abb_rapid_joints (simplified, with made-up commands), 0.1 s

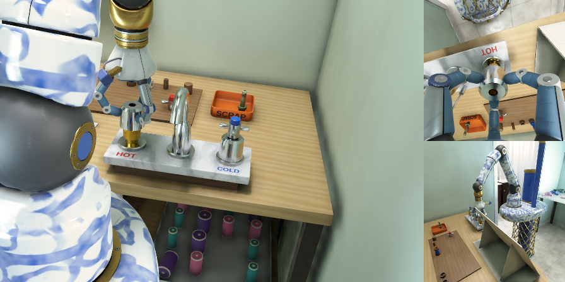R joints 9 22 12 121 -7 38 -37, 447 11 961, 1 0 -100, 71 70 1, 40, tips 0 -30 133, 24 13 132, -23 13 132. Torso joints 582. Base. Camera -282 -191 1372, 85 4 -52, 11 -99 10
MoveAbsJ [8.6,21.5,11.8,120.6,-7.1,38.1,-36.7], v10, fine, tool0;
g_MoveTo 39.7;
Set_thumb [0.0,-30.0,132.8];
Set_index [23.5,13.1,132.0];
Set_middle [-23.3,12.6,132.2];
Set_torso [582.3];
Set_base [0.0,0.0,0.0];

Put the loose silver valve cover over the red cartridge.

MoveAbsJ [8.5,22.2,11.7,120.8,-7.3,37.2,-36.4], v30, fine, tool0;
g_MoveTo 24.9;
Set_thumb [0.0,-23.3,130.6];
Set_index [12.7,7.9,126.9];
Set_middle [-12.3,7.5,127.1];
Set_base [0.1,0.1,0.0];
